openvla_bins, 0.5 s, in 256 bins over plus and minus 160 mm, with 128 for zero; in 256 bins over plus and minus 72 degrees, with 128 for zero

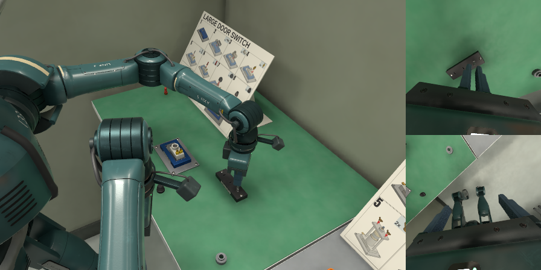R -103 166 560, -1 76 65, 6 65 -75, 110. L 95 117 876, -1 76 65, -28 62 -73, 11. Base. Camera 721, 1 -76 -65

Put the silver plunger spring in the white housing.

128 128 128 128 128 128 255 128 141 138 128 128 128 25 128 128 128
